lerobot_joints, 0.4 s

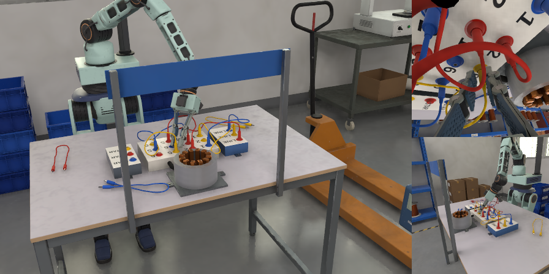R joints -30 57 5 91 -63 43 129, 585 186 879, 40 -39 -83, 70 72 -1, 17. Torso joints 451. Base. Camera 1983 -203 1546, -86 31 -41, 35 94 -3
{"j1.pos": -30.2, "j2.pos": 57.5, "j3.pos": 4.9, "j4.pos": 91.2, "j5.pos": -63.2, "j6.pos": 42.8, "j7.pos": 129.0, "grip.pos": 12, "t1.pos": 451.5, "forward.pos": 0.0, "left.pos": 0.0, "turn_left.pos": 0.0}

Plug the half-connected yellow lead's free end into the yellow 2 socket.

{"j1.pos": -30.4, "j2.pos": 57.0, "j3.pos": 5.1, "j4.pos": 91.3, "j5.pos": -62.9, "j6.pos": 43.2, "j7.pos": 128.9, "grip.pos": 17, "t1.pos": 451.4, "forward.pos": 0.0, "left.pos": 0.0, "turn_left.pos": 0.0}
